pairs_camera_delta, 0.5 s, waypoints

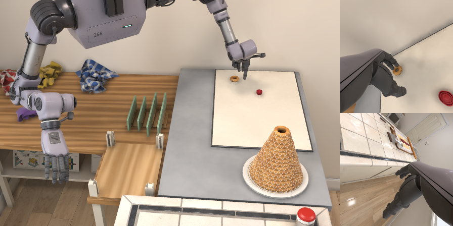R -378 188 1460, -22 87 44, 53 49 -70, 96, tips 15 -12 123, 26 105 124, 5 106 125, -16 106 122, -40 102 103. L 376 -206 2240, 3 81 58, 10 58 -81, 63, tips 15 -8 125, 24 -86 125, 5 -86 125, -11 -40 66, -27 -37 60. Base. Camera 1253, -3 -81 -59

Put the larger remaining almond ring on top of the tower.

R: position x=+0 y=+0 z=+0 thumb thumb_x=+0 thumb_y=+0 thumb_z=+0 index index_x=+0 index_y=+0 index_z=+0 middle middle_x=+0 middle_y=+0 middle_z=+0 ring ring_x=+0 ring_y=+0 ring_z=+0 | L: position x=-24 y=-14 z=+77 rotation rx=-0.2 ry=-8.5 rz=-6.2 grip=+1 thumb thumb_x=+0 thumb_y=+0 thumb_z=+0 index index_x=+0 index_y=+0 index_z=+0 middle middle_x=+0 middle_y=+0 middle_z=+0 ring ring_x=+0 ring_y=+0 ring_z=+0 little little_x=+0 little_y=+1 little_z=+0 | base forward=+0 left=+0 turn_left=+0.0
